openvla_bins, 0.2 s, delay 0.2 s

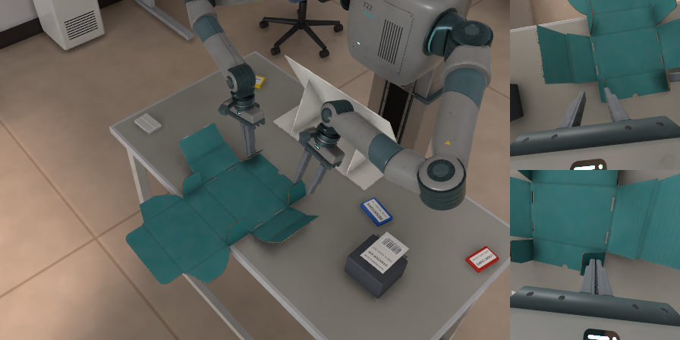R -15 -63 1712, 10 79 61, -62 -43 66, 3. L 145 42 1563, -28 73 62, -62 -63 47, 46. Base. Camera 1285, 1 -67 -75

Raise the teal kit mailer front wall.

126 115 117 140 141 144 59 128 126 132 120 123 132 92 128 128 128
